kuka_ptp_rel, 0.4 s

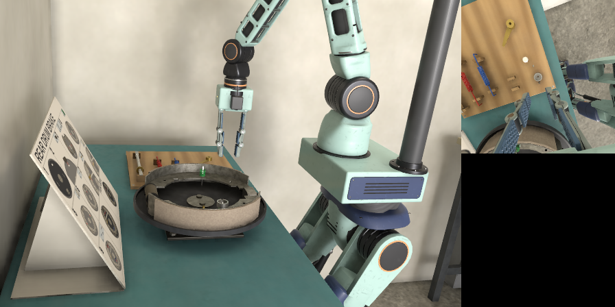R joints 3 13 -37 137 16 34 -139, 281 -191 102, 0 1 -100, -100 7 0, 37. Torso joints 368. Base. Camera 631 1041 514, -26 -91 -32, -96 25 9

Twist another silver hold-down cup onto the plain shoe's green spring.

PTP_REL {A1 10.35, A2 8.24, A3 7.03, A4 -0.10, A5 10.03, A6 -7.03, A7 -15.44}
